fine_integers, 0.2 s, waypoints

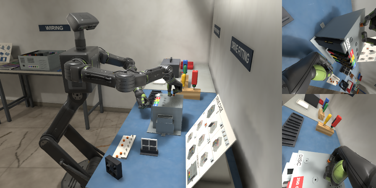R 593 -46 159, 1 1 -100, 63 78 2, 7, tips 18 31 106, 18 63 107, 7 43 74, -10 40 66, -22 39 60. L 408 -62 111, -1 -100 4, -53 4 85, 0, tips 15 -44 124, 21 -54 125, 4 -50 125, -13 -51 121, -28 -53 109. Base. Camera 457 -1319 676, -5 93 -37, 100 4 -3
59281,-4595,15894,10502,29550,241,743,1788,3067,10595,1796,6299,10732,651,4320,7380,-1011,4026,6622,-2164,3949,5959,40778,-6234,11059,14795,-4389,4365,0,1488,-4396,12388,2135,-5390,12548,440,-5044,12528,-1278,-5076,12145,-2773,-5294,10934,0,0,0

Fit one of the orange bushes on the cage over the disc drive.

59075,-4655,15884,10503,29561,204,769,1786,2995,10642,1781,6325,10794,650,4328,7399,-1000,4024,6592,-2102,3965,5902,40787,-6260,11057,14806,-4393,4363,0,1481,-4768,12269,2099,-5119,12528,450,-4958,12491,-1278,-5071,12147,-2770,-5315,10934,-4,-9,1
